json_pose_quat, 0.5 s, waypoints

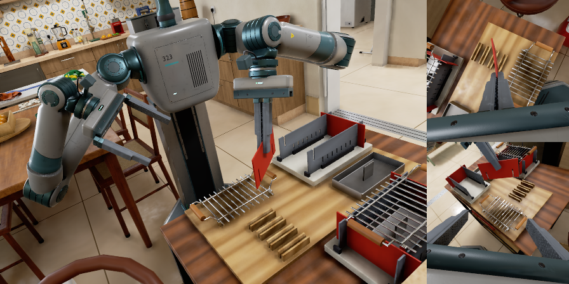R 451 -237 1010, 40 66 -63, 62 -70 -34, 128. L 627 -28 967, 23 -28 -93, -79 -62 -1, 3. Camera 1137 -343 1332, -82 31 -48, 45 87 -20
{"right": {"position": [0.451, -0.237, 1.010], "rotation": [0.291, -0.866, -0.254, -0.318], "gripper": 0.128}, "left": {"position": [0.627, -0.028, 0.967], "rotation": [0.077, 0.884, -0.431, 0.165], "gripper": 0.003}}

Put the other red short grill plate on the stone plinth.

{"right": {"rotation": [0.290, -0.866, -0.254, -0.318]}, "left": {"position": [0.569, 0.089, 0.967], "rotation": [0.020, 0.976, -0.120, 0.181], "gripper": 0.000}}
